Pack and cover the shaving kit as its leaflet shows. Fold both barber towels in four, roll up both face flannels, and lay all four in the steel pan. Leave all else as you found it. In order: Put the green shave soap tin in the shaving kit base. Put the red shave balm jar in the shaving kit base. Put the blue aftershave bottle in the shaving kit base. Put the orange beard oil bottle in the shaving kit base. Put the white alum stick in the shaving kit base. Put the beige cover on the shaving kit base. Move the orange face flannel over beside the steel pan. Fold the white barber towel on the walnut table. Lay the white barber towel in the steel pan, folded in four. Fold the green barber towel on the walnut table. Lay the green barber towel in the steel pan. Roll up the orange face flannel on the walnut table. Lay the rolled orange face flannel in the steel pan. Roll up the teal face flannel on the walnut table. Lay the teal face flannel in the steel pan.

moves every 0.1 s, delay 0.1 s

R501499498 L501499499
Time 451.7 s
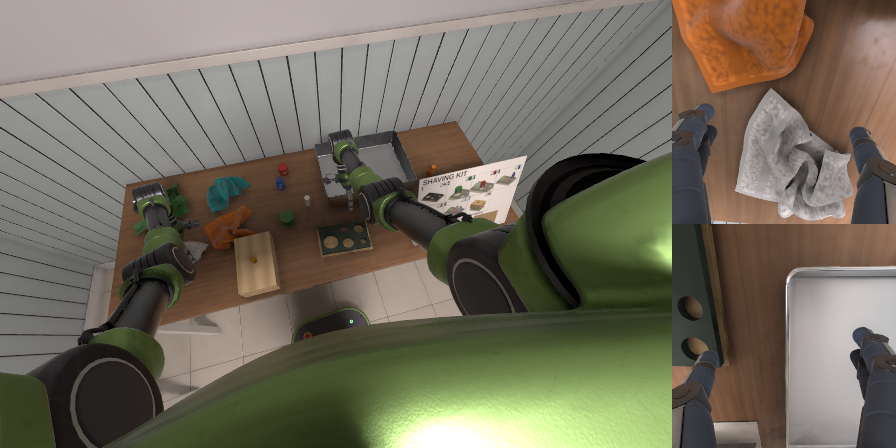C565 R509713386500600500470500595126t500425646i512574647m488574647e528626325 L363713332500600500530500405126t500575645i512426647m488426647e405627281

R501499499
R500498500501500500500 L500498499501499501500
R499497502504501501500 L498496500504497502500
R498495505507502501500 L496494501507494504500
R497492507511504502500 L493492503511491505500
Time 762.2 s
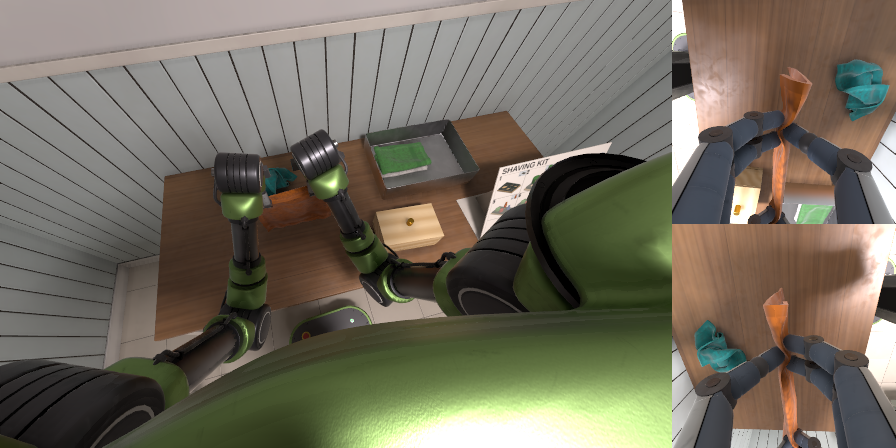C564 R483644350499600505529505405000t500492642i512508645m488508644e530649284 L448644339498600505471495596000t500507642i512492644m488491644e446649258

hold
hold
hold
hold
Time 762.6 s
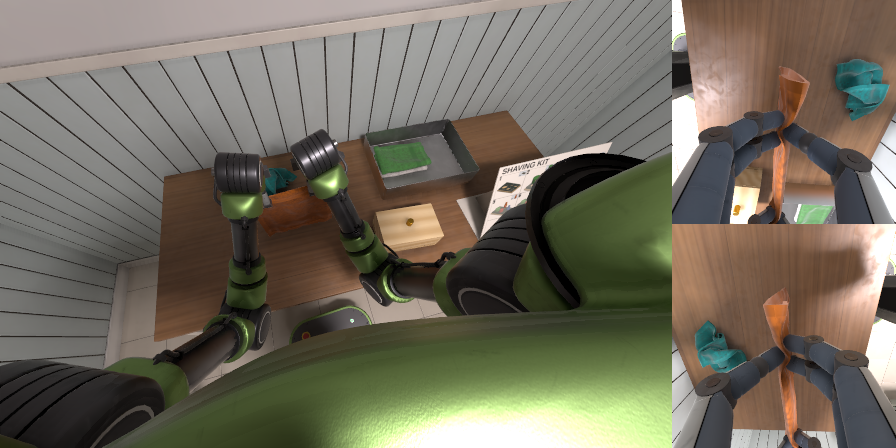C564 R483644349498600504529505405000t500492642i512508645m488508644e529649283 L448644339498600505471495596000t500507642i512492644m488491644e446649257

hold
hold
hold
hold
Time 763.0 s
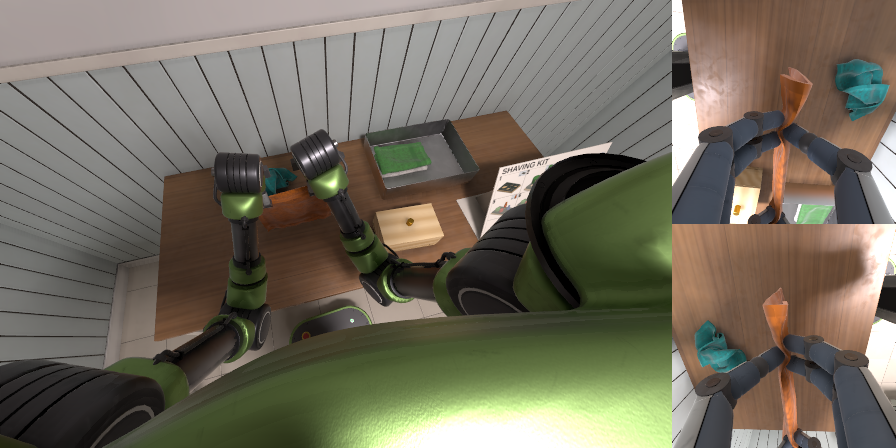C564 R483644350498600505529505405000t500492642i512508645m488508644e529649283 L448644339498600505471495596000t500507642i512492644m488491644e446649257

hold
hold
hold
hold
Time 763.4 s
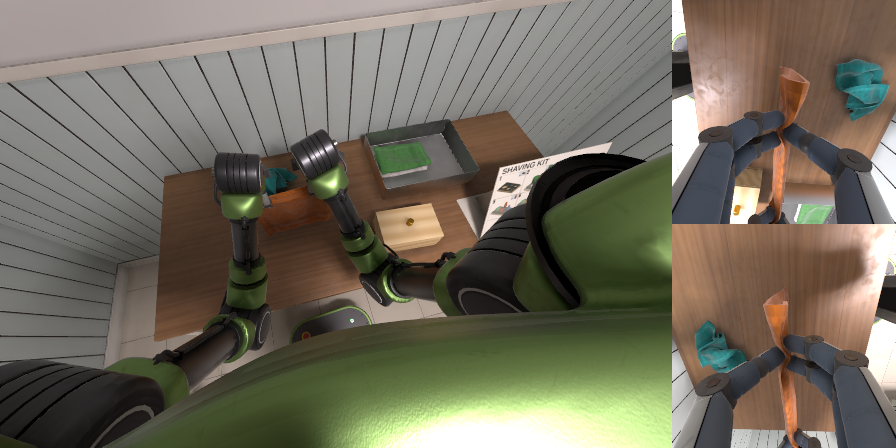C564 R483644350498600505529505405000t500492642i512508645m488508644e529649283 L448644339498600505471495596000t500507642i512492644m488491644e446649257

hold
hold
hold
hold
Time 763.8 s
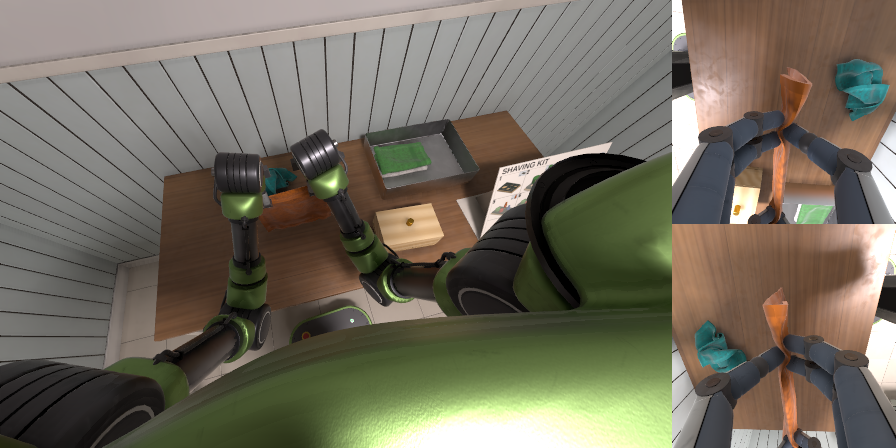C564 R483644350498600505529505405000t500492642i512508645m488508644e529649283 L448644339498600505471495596000t500507642i512492644m488491644e446649257

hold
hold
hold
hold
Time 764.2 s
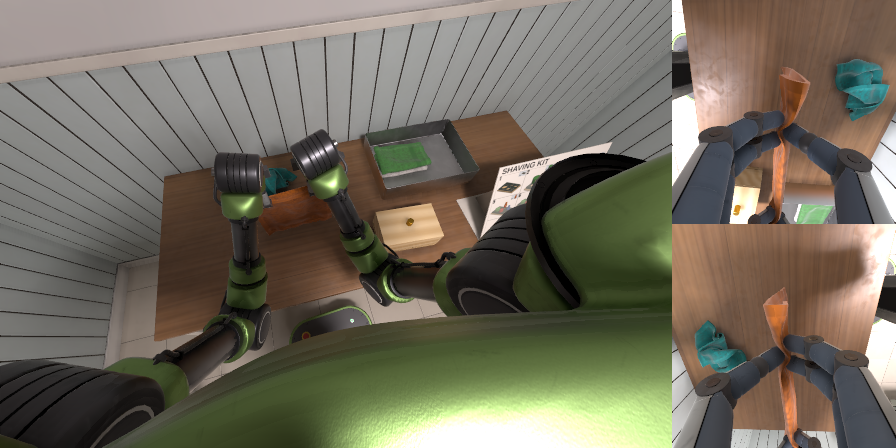C564 R483644350498600505529505405000t500492642i512508645m488508644e529649283 L448644339498600505471495596000t500507642i512492644m488491644e446649257

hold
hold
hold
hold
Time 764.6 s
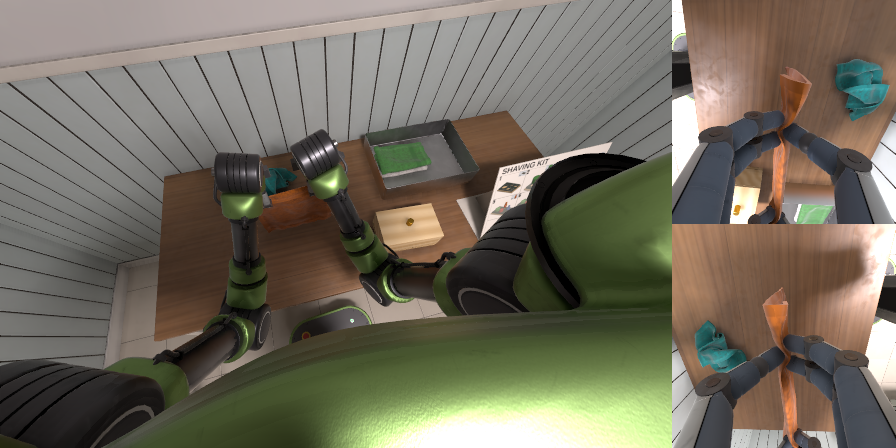C564 R483644350498600505529505405000t500492642i512508645m488508644e529649283 L448644339498600505471495596000t500507642i512492644m488491644e446649257

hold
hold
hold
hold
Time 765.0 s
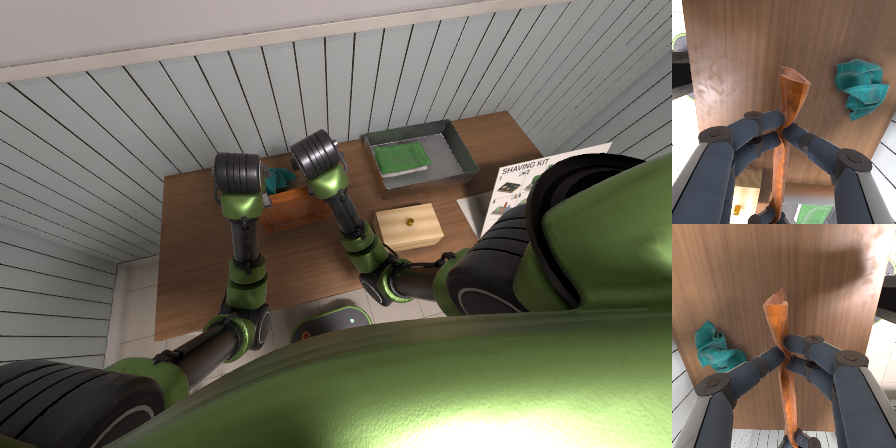C564 R483644350498600505529505405000t500492642i512508645m488508644e529649283 L448644339498600505471495596000t500507642i512492644m488491644e446649257

R501500497 L501500497
R502501495 L501501495
R503504489 L503504489
R505507483499500500500 L505507482499500500500
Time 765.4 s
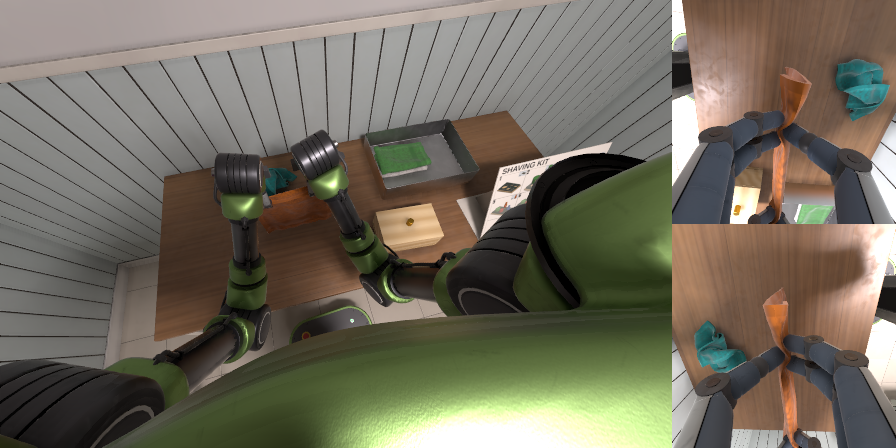C564 R483645349498600505529505405000t500492642i512508645m488508644e530650282 L448645338498600505471495596000t500507642i512492644m488491644e446649256

R507510475498500499500 L507510475498500499500
R509512470 L509512470498499499500
R510514467498499499500 L510514467498499499500
R511516466498499499500 L510516465497499499500
